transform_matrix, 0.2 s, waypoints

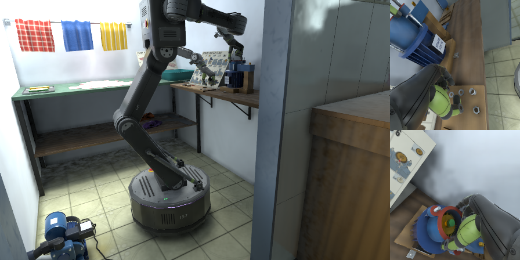R 535 106 964, 2 -8 -100, 99 14 1, 59, tips 15 -5 124, 15 95 126, 6 44 68, -10 40 60, -21 41 54. L 390 225 790, 0 1 -100, -62 78 1, 13, tips 17 -27 107, 17 -67 108, 6 -43 75, -10 -40 67, -22 -39 60. Base. Camera -329 -1296 1027, 35 88 -32, 93 -38 -3
right matrix: -0.135 0.991 0.021 0.535 0.987 0.136 -0.081 0.106 -0.083 0.010 -0.996 0.964; gripper: 0.059; thumb: 0.015 -0.005 0.124; index: 0.015 0.095 0.126; middle: 0.006 0.044 0.068; ring: -0.010 0.040 0.060; little: -0.021 0.041 0.054
left matrix: -0.785 -0.620 -0.001 0.390 -0.620 0.784 0.011 0.225 -0.006 0.009 -1.000 0.790; gripper: 0.013; thumb: 0.017 -0.027 0.107; index: 0.017 -0.067 0.108; middle: 0.006 -0.043 0.075; ring: -0.010 -0.040 0.067; little: -0.022 -0.039 0.060
base: 0.000 0.000 0.000

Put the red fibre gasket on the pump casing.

right matrix: -0.136 0.990 0.022 0.535 0.987 0.137 -0.081 0.106 -0.083 0.010 -0.997 0.964; gripper: 0.066; thumb: 0.015 -0.010 0.124; index: 0.015 0.101 0.125; middle: 0.006 0.044 0.070; ring: -0.010 0.041 0.062; little: -0.021 0.041 0.056
left matrix: -0.785 -0.620 -0.001 0.390 -0.620 0.784 0.011 0.225 -0.006 0.010 -1.000 0.790; thumb: 0.017 -0.027 0.106; middle: 0.006 -0.043 0.074; ring: -0.010 -0.040 0.066; little: -0.021 -0.039 0.059
base: 0.000 0.000 0.001
